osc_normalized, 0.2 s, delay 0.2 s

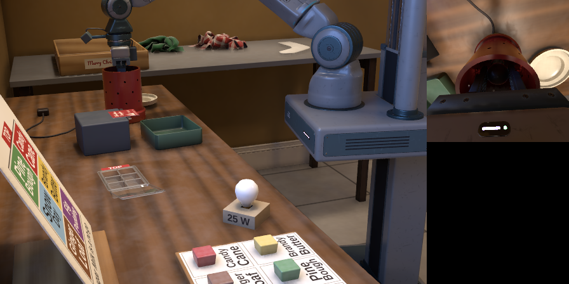R 641 -80 90, 0 0 -100, 10 -100 0, 39. Camera 529 1413 421, -9 -94 -32, -99 10 -2

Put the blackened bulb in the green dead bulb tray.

[0.000, 0.000, 0.000, 0.005, -0.001, -0.020, 0.10]
